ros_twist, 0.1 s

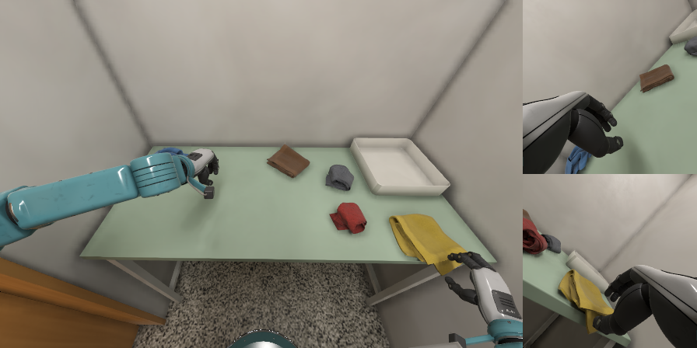R 260 -506 853, 59 -27 -76, 69 -32 65, 40, tips 16 19 125, 21 74 125, 4 74 125. L 538 106 964, 26 -7 -96, -93 24 -26, 20, tips 15 -29 124, 21 -64 125, 4 -64 125. Base. Head -5 46. Camera 148 -7 1366, 69 -6 -72, -9 -100 0

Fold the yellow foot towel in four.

right_twist: {linear: {x: -0.039, y: 0.018, z: -0.085}, angular: {x: -0.19, y: -0.46, z: -0.04}}
right_gripper: {position: 0.041}
right_thumb: {thumb_x: 0.000, thumb_y: 0.000, thumb_z: 0.000}
right_index: {index_x: 0.000, index_y: 0.000, index_z: 0.000}
right_middle: {middle_x: 0.000, middle_y: 0.000, middle_z: 0.000}
left_twist: {linear: {x: 0.000, y: 0.000, z: 0.000}, angular: {x: 0.00, y: 0.00, z: 0.00}}
left_gripper: {position: 0.020}
left_thumb: {thumb_x: 0.000, thumb_y: 0.000, thumb_z: 0.000}
left_index: {index_x: 0.000, index_y: 0.000, index_z: 0.000}
left_middle: {middle_x: 0.000, middle_y: 0.000, middle_z: 0.000}
cmd_vel: {linear: {x: 0.000, y: 0.000}, angular: {z: 0.00}}
head: {pan: 0.00, tilt: 0.00}
